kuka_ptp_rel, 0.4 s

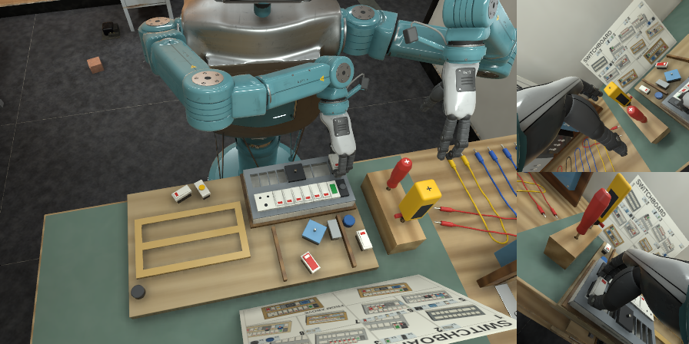R joints 120 -17 -93 101 70 -93 112, 372 160 97, 0 0 -100, 99 10 0, 40, tips 16 19 124, 21 74 125, 4 74 126. L joints 104 65 -40 123 87 -112 51, 431 309 279, 0 0 -100, -100 0 0, 96, tips 15 12 123, 21 -106 124, 4 -106 125. Torso joints 208. Camera 842 -78 854, -51 5 -86, 9 100 0

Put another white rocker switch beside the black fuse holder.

R: PTP_REL {A1 -2.83, A2 -0.22, A3 -0.62, A4 0.04, A5 -2.55, A6 -0.80, A7 0.13}
R: GRIP(24.4)
R: SET_thumb({thumb_x 0.0, thumb_y -1.2, thumb_z 0.1})
R: SET_index({index_x 0.4, index_y 1.0, index_z 0.2})
L: PTP_REL {A1 -0.10, A2 0.00, A3 -0.05, A4 -0.02, A5 -0.09, A6 0.08, A7 -0.04}
